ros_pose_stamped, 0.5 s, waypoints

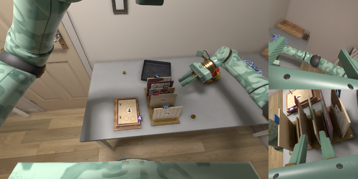R 500 -258 152, -20 75 -63, 97 7 -23, 26. L 354 -117 575, 15 -99 -7, -96 -16 23, 110. Base. Head 0 54. Camera 129 0 594, 59 0 -81, 0 -100 0
right_pose: {position: {x: 0.4996, y: -0.2579, z: 0.1517}, orientation: {x: -0.650, y: -0.626, z: -0.208, w: 0.377}}
right_gripper: {position: 0.0257}
left_pose: {position: {x: 0.3539, y: -0.1173, z: 0.5748}, orientation: {x: 0.608, y: -0.408, z: 0.462, w: 0.501}}
left_gripper: {position: 0.1100}
base: {forward: 0.0000, left: 0.0000, turn_left: 0.000}
head: {pan: -0.002, tilt: 0.942}

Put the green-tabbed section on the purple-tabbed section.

right_pose: {position: {x: 0.5011, y: -0.2555, z: 0.1392}, orientation: {x: -0.643, y: -0.641, z: -0.203, w: 0.367}}
left_pose: {position: {x: 0.3534, y: -0.1172, z: 0.5749}, orientation: {x: 0.607, y: -0.408, z: 0.462, w: 0.501}}
base: {forward: 0.0002, left: -0.0001, turn_left: 0.000}
